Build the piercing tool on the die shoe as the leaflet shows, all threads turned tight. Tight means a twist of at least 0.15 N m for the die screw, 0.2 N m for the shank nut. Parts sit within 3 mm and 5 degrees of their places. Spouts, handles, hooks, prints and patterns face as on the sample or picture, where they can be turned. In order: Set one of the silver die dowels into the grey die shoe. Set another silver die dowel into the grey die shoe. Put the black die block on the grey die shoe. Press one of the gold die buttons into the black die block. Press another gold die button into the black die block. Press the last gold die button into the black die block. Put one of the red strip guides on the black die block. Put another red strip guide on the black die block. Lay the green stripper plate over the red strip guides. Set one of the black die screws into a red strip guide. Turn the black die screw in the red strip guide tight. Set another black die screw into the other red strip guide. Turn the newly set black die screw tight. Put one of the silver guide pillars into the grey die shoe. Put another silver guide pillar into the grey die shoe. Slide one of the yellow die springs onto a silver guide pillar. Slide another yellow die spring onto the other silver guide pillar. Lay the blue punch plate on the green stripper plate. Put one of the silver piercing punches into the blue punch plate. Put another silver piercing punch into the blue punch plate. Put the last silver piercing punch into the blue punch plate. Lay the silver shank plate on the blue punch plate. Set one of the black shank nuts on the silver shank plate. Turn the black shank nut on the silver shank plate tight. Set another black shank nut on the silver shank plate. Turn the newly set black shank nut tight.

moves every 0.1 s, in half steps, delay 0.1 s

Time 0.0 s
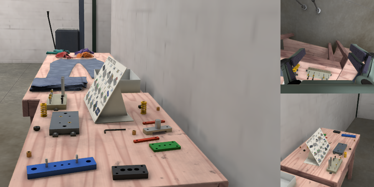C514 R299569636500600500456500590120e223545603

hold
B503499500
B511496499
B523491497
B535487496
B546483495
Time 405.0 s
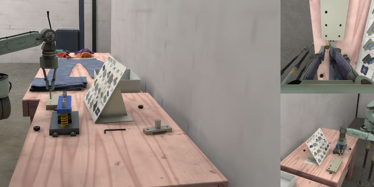C514 R390589628500600500598500520012e317552581

R544452418
R545450416
R546448415e521486508
R546450415e528498520
R546454415e534500524
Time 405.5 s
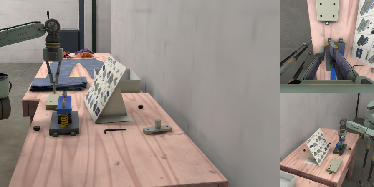C514 R400578610500600501598500520012e320545579

R545460412e540498526
R547466410e546496525
R549476410e552498527
R547488413e550494523
R541506426e544500521
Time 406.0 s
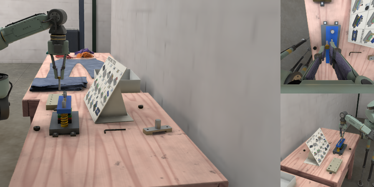C514 R413567585500600501598500520012e331544585

R532520442
R521534461
R512538479e497498498
R504532491e487496494
R502520497
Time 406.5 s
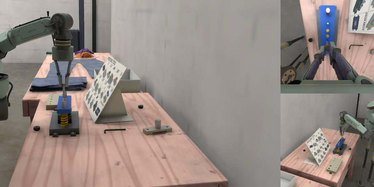C514 R420572571500600500598500520012e337543588

R500510500
hold
R499502502
hold
hold
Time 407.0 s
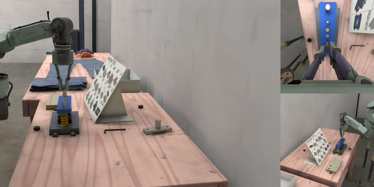C514 R420576571500600500598500520012e336544588

hold
R500502500
R501506498
R503510500
R502512501
R500512500
R500512500
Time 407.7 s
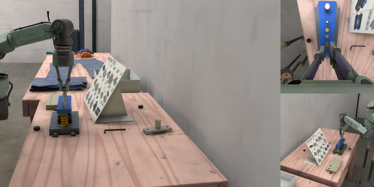C514 R420577571500600500598500520012e336545588

R500510500
R500510500
R500510500
R500512500
R500512500e494500498
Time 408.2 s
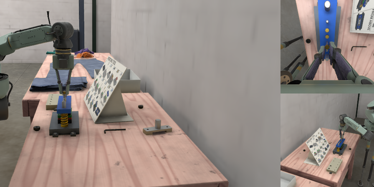C514 R420580571500600500598500520012e336546589

R500510500
R500510500
R500512500
R500512500
R500510500
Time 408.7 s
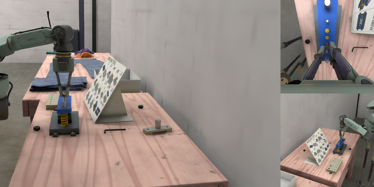C514 R420583571500600500598500520012e335547589

R500510500
R500512500
R500512500
R500512500
R500510500
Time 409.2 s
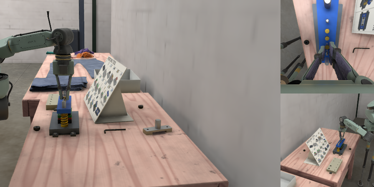C514 R420586571500600500598500520012e335548590

R500510500
R500510500
R500512500
R500512500
R500510500e497500498
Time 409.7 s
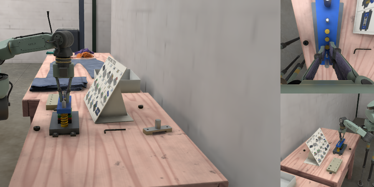C514 R420589571500600500598500520012e335550590

R500510500
R500510500
R500512500
R500518500
R502500501
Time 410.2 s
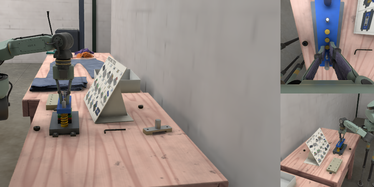C514 R420591571500600500598500520012e334550590

R500498500
hold
R500500500
hold
hold
R500500500500500500510
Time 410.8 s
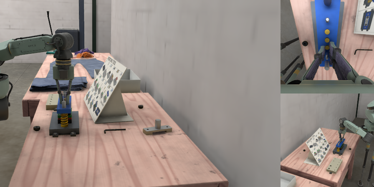C514 R420591571500600500598500520012e335551590

R500500500500500500508
hold
hold
hold
R500496500
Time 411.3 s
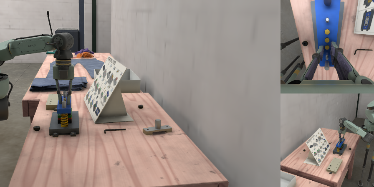C514 R420591571500600500598500520020e335551590

R500490500
R499484504
R499482509500500500480
R496488512
R496496512
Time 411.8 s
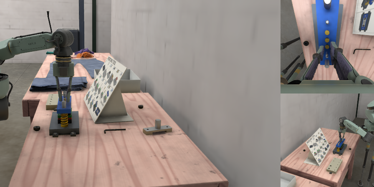C514 R420588572500600500598500520016e335550590

R497500510
hold
R500504500
R501510498e497498498
R500516500
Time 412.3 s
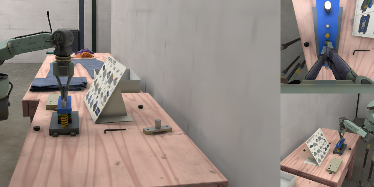C514 R420588574500600500598500520000e334551590

R500516500
R500516500
R499522502
R497528500
R497534500
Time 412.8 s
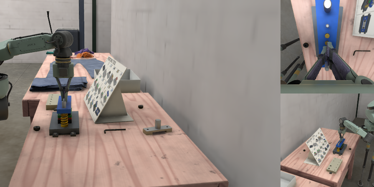C514 R420589574501600500598499520000e334551590

R497536500
hold
hold
R499526502
R499514502500500503540
R500492500500502503540e502488497
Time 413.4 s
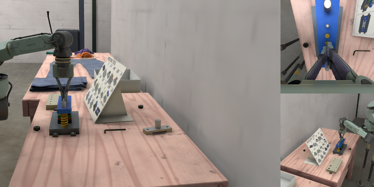C514 R420589574501600500598499520000e334552590

R507468497499504502540e510478497
R524452490500512500540e532472503
R543454481500522500539e553472511
R567460472500532500500e582472516
R586464465500538500500e602472516
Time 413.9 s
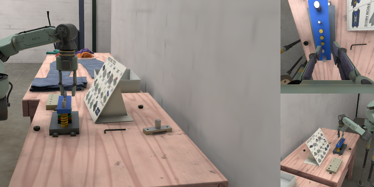C514 R424581572500600500599500511034e340547591

R602466464500540500500e616474514
R605472467500540500500e619478506
R609482472501540498500e618488503
R611492476501542498500e616496496
R612498481500542497500e613502492
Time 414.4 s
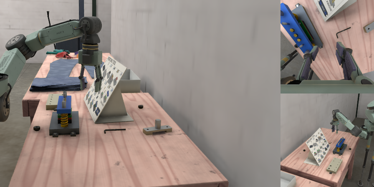C514 R452573563499600500596501473054e369541593

R611502486500540497500e608508486
R611506493501540498500e606512482
R610512497501540498500e601516476
R609524502500540497500e596524475
R606538507500540497500e589532475
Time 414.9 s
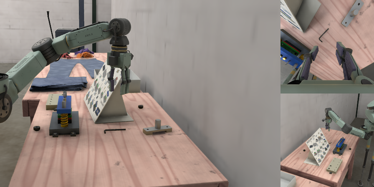C514 R478574560499600500582501443054e398542589

R602554511501538498500e582536475
R598566514501536498500e577544474
R593572517501534498500e569544473
R591574521500532497500e564542469
R584580523502532497500
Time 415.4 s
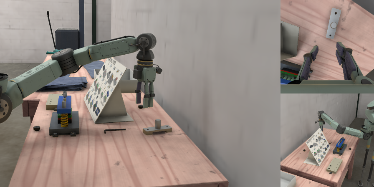C514 R506589562499600499556500417054e420552581

R573582522502528497500
R553580518501520498500
R532570513501510498500
R516550509
R505526503
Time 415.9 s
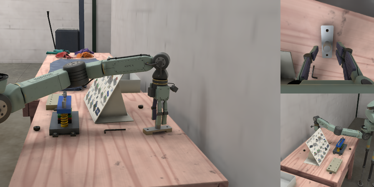C514 R521608566499600500540500409054e433563574

R500512503
R499508502
Re496496502
hold
R500500500
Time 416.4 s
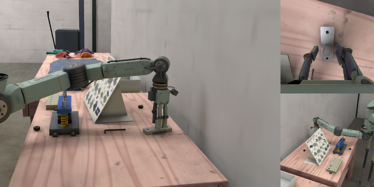C514 R521611566500600500541500409054e432565575

hold
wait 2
R500504500
R500510500
R500518500
R500524500
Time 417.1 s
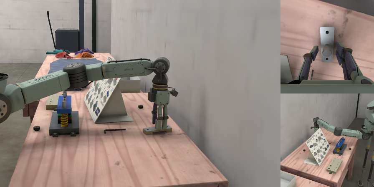C514 R521612566500600500541500409054e432565575

R500522500
R500514500
R500506500
hold
R500500500498500499481
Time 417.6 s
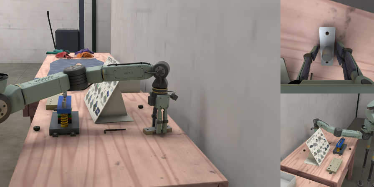C514 R521616566500600500541500409054e432567576

R500500500
R500500500500500500500
hold
hold
R500500500
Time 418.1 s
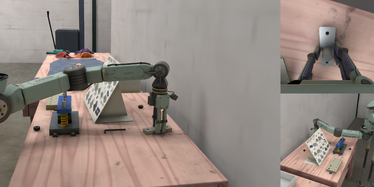C514 R521616566500600500541500409040e432568576

hold
R500500500500500500494
R500498500
R500490500
R497478500
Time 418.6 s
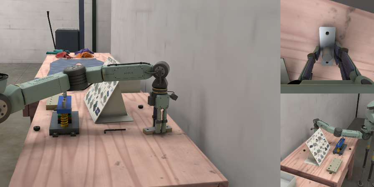C514 R521616566500600500541500409039e432568576

R489454502500494500500
R474432501500486500500e480460508
R453416504500478500500e461454521
R435414508500470500500e446452531
R421420510500466500500e434456537
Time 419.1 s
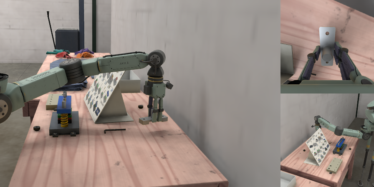C514 R516604567500600500549500413039e428561578

R414424510500466500500e427458537
R408424508499468502500e424460534
R410426509499468502500e426462528
R410430509499468502500e425460523
R407434510499466502500e420462519
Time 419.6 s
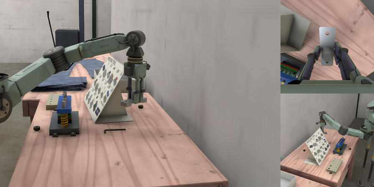C514 R492584570501600500574500433039e409551587

R403444509499464502500e416468518
R396458512499462502500e406474519
R394476511499462502500e401482518
R393488512499462502500e398490516
R393494512499462502500e394494511
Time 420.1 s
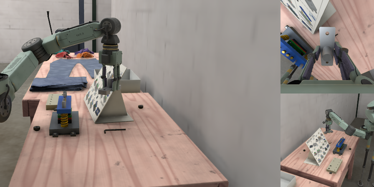C514 R466574572501600500592499460039e386543593

R393496512499460502500e394496503
R393496512499460502500e392498497
R393496512499460502500e389500490
R391496511499460502500e388502484
R397496510500462500500e396504477
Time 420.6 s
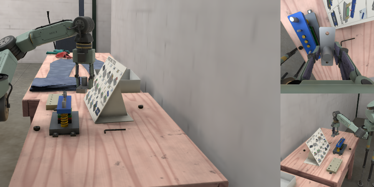C514 R438574575500600500600500494039e357543593

R413498509500466500500e409504477
R428500508499472502500e427506478
R454510506499480502500e452508485
R470520504499488502500e467512491
R489520502
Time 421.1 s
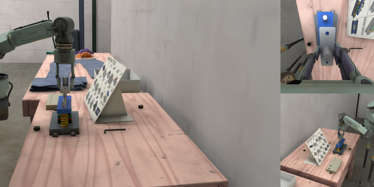C514 R420576577500600500598500519039e336544588

R497514500
R500506500
R500502500
hold
hold
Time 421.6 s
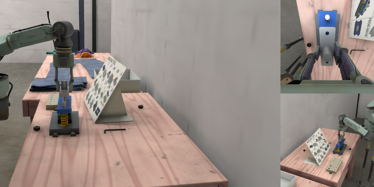C514 R419579577500600500598500520039e334546588

hold
R499498502
R498502503
R497506505500502500500
R498506503
R497506500
R498506499
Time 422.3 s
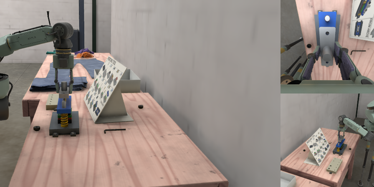C514 R419581578500600500598500519039e334548588

R500508500
R500508500
R500510500
R500508500e496500499
R500506500e496500499
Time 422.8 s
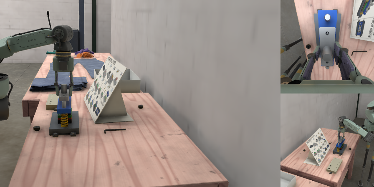C514 R419584578500600500598500519039e333550589

R500506500e496502499
R500506500e497504500
R500506500e497502500
R500506500e497502500
R501508498e496504502
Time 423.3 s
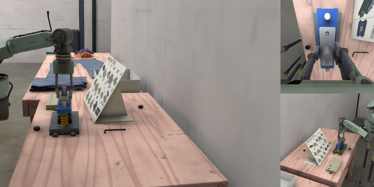C514 R419586578500600500598500519039e333550589

R501508498e497502500
R501506498
R498506499
R498506499
R498508499500500500500
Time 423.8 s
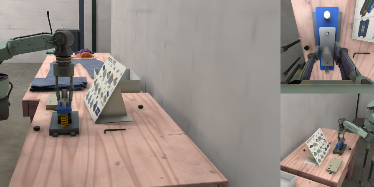C514 R419589578500600500598500519039e332551589

R500496500
hold
hold
hold
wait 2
R498500499500500500510
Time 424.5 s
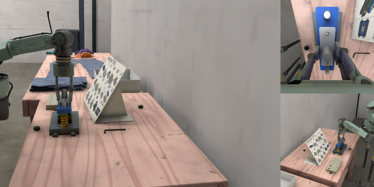C514 R419589578500600500598500519039e332551589

hold
hold
hold
R500496500
R500486500
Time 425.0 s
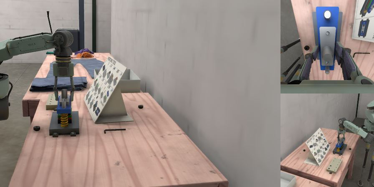C514 R419589578500600500598500519050e332551589

R500468500500500500490
R500448500e507474493
R504432498e513464489
R513426495e526462494
R528436488e545472505
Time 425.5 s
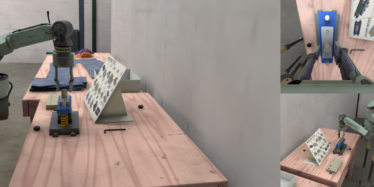C514 R419577577500600500598500519040e334547588

R548454480
R570472471e578476514
R587488464e591476513
R592498460e593476507
R584502464e582476499
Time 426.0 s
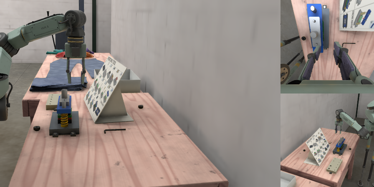C514 R436568571500600500598500519040e351539590

R564506472e560484499
R544516482e539494501
R524520490
R508514496
R501504498
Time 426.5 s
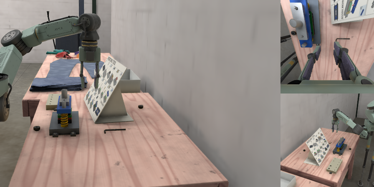C514 R448571565500600500598500519040e365536590

hold
hold
R500500500
B501503500
B502506500
B504510500
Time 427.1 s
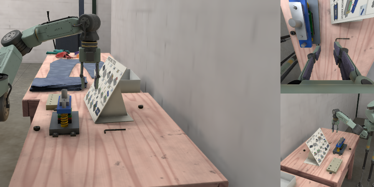C514 R448571565500600500598500519040e365536591

B506512500
B507516500
B508519500
B509522500
B510525500
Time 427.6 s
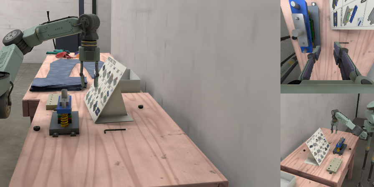C514 R446571574500600500598500519040e364536598

B512528500
B513530500
B514533501
B514535501
B515538500
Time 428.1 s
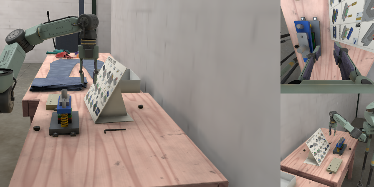C514 R443571590500600500598500519040e361536614

B516539500
B518542500
B518542500
B519545500
B519545500
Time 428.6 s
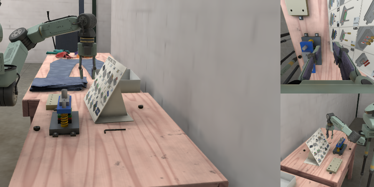C514 R438571613500600500598500519040e356536636

B519546500
B520547500
B520547501
B520547501
B520548500
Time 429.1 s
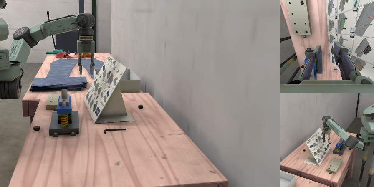C514 R433571639500600500598500520040e351536661

B520548500
B519547500
B519546500
B519545500
B519545500
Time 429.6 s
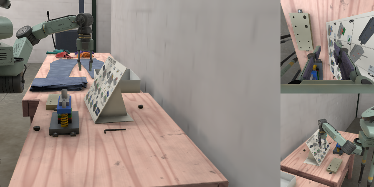C514 R427571664500600500598500520040e345536687

B518543501
B517541500
B516538500
B515537500
B515535501
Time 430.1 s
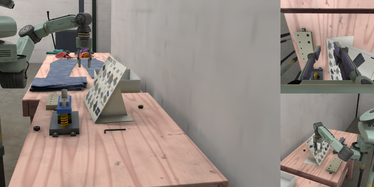C514 R422571687500600500598500520040e340536710

B514533500
B513530500
B511527500
B509524500
B508521500
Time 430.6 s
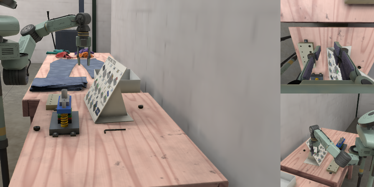C514 R419571703500600500598500520040e336536728

B508518500
B507515500
B505512500
B503509500
B502505500
